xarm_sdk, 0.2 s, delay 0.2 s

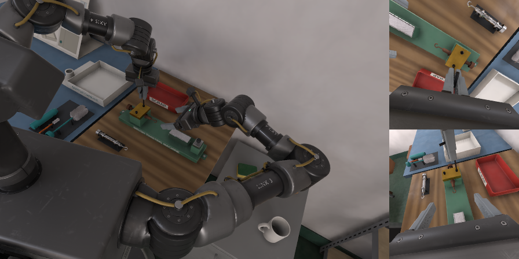R 506 -150 127, 21 74 -64, 96 -28 0, 92. L 564 -16 146, 0 0 -100, -1 100 0, 5. Base. Camera -79 -260 790, 64 2 -76, 21 -96 16
right.set_servo_cartesian([506.1, -149.8, 127.2, 180.0, -50.1, 73.9])
right.set_gripper_position(713)
left.set_servo_cartesian([563.5, -15.8, 145.5, -179.8, -0.2, -179.6])
left.set_gripper_position(35)
base.move(0.0, 0.0, 0.0)

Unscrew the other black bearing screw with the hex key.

right.set_servo_cartesian([506.2, -149.7, 127.1, 180.0, -50.1, 73.9])
left.set_servo_cartesian([566.6, -11.1, 145.3, -179.8, -0.2, -237.2])
left.set_gripper_position(1)
